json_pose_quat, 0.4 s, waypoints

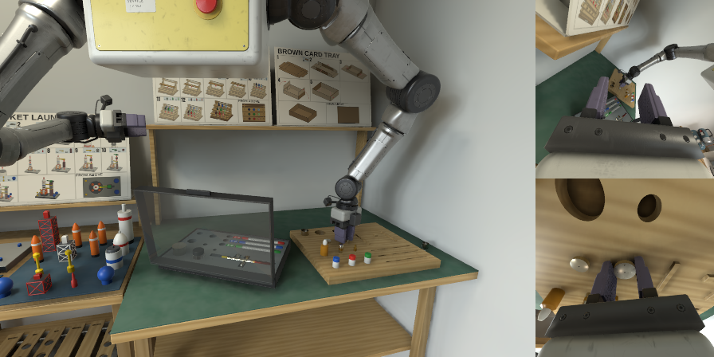R 300 -397 37, 0 1 -100, 64 -77 -1, 30. L 255 250 391, 47 -88 0, -76 -41 50, 47. Base. Camera -562 -199 422, 97 7 -22, 7 -100 2
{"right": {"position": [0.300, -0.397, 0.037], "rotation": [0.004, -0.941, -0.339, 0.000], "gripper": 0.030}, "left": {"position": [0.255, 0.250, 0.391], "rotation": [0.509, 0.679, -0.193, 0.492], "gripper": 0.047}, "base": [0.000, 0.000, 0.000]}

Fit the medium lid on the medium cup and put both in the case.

{"right": {"position": [0.305, -0.383, 0.080], "rotation": [0.003, -0.938, -0.347, 0.000], "gripper": 0.022}}
